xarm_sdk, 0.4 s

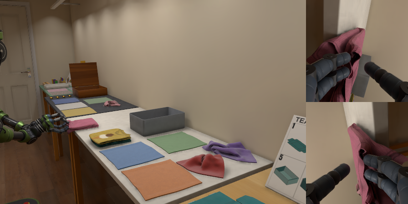R 451 -47 44, 98 5 -17, -17 8 -98, 19, tips 0 -19 146, 12 18 147, -12 18 147. L 460 64 44, 98 -9 -17, 18 7 98, 19, tips 0 19 146, 12 -18 147, -12 -17 147. Base. Camera 114 -1757 538, 50 84 -21, 86 -52 -3
right.set_servo_cartesian([451.2, -47.0, 43.6, -99.9, 4.7, -88.0])
right.set_gripper_position(129)
right.move_thumb(0.0, -18.6, 146.0)
right.move_index(11.5, 17.6, 146.9)
right.move_middle(-11.5, 17.7, 147.0)
left.set_servo_cartesian([459.6, 64.2, 43.8, 100.0, 4.7, 85.5])
left.set_gripper_position(131)
left.move_thumb(0.0, 19.0, 145.7)
left.move_index(11.5, -17.5, 147.1)
left.move_middle(-11.5, -17.5, 147.3)
base.move(0.0, 0.0, 0.0)

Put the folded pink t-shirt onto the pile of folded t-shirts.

right.set_servo_cartesian([446.0, -46.7, 43.1, -100.1, 4.6, -88.1])
right.set_gripper_position(138)
right.move_thumb(0.0, -20.1, 146.0)
right.move_index(11.5, 19.2, 146.9)
right.move_middle(-11.5, 19.3, 147.0)
left.set_servo_cartesian([455.0, 64.5, 44.1, 100.3, 4.6, 85.6])
left.set_gripper_position(140)
left.move_thumb(0.0, 20.6, 145.7)
left.move_index(11.5, -19.1, 147.1)
left.move_middle(-11.5, -19.1, 147.3)
base.move(-0.1, 0.0, 0.0)
